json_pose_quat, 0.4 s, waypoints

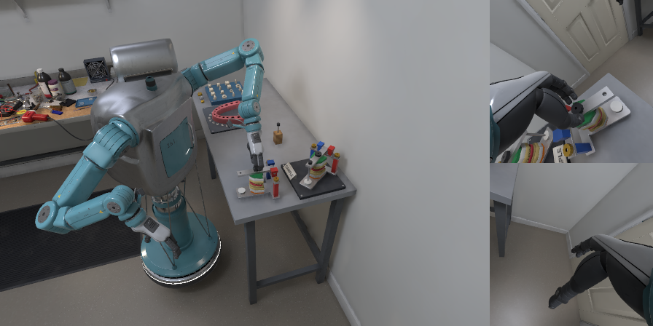R 317 -396 111, -9 0 -100, 100 0 -9, 96, tips 15 -12 123, 21 106 124, 4 106 125. L 468 50 153, -1 1 -100, -65 76 1, 33, tips 15 -23 124, 24 -70 125, 6 -71 125. Base. Camera 828 -822 963, -32 69 -65, 92 39 -4
{"right": {"position": [0.317, -0.396, 0.111], "rotation": [0.032, -0.706, -0.707, 0.030], "gripper": 0.096, "thumb": [0.015, -0.012, 0.123], "index": [0.021, 0.106, 0.124], "middle": [0.004, 0.106, 0.125]}, "left": {"position": [0.468, 0.050, 0.153], "rotation": [0.002, 0.348, -0.937, -0.005], "gripper": 0.033, "thumb": [0.015, -0.023, 0.124], "index": [0.024, -0.070, 0.125], "middle": [0.006, -0.071, 0.125]}, "base": [0.000, 0.000, 0.000]}

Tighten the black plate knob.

{"right": {"position": [0.318, -0.395, 0.112]}, "left": {"position": [0.470, 0.049, 0.153], "rotation": [0.001, 0.659, -0.753, -0.002], "index": [0.024, -0.071, 0.125], "middle": [0.007, -0.070, 0.125]}}
